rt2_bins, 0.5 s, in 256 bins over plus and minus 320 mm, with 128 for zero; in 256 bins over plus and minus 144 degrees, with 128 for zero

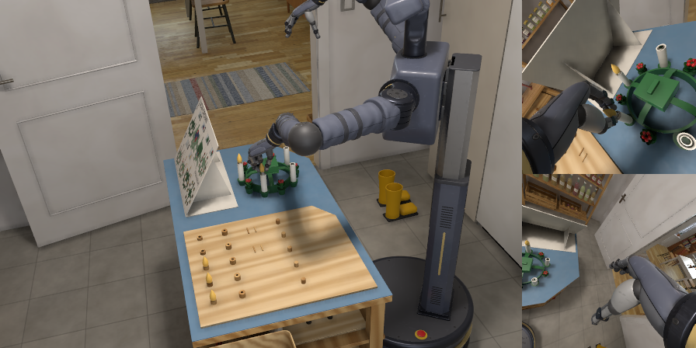R 481 -167 481, 0 0 -100, 100 0 0, 96, tips 15 -12 123, 21 106 124, 4 106 125, -13 107 122, -28 104 102. L 521 225 124, 0 0 -100, -100 -5 0, 10, tips 16 -34 125, 25 -58 126, 7 -60 125, -10 -43 56, -22 -42 50. Base. Camera -154 1746 1161, 35 -77 -54, -93 -36 -8

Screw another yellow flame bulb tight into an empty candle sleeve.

0 128 128 128 128 128 128 0 128 128 128 128 128 128 128 128 128 128 128 128 128 128 128 128 128 127 128 128 128 255 128 128 128 128 128 128 128 128 128 128 128 128 128 128 128 128 128 128
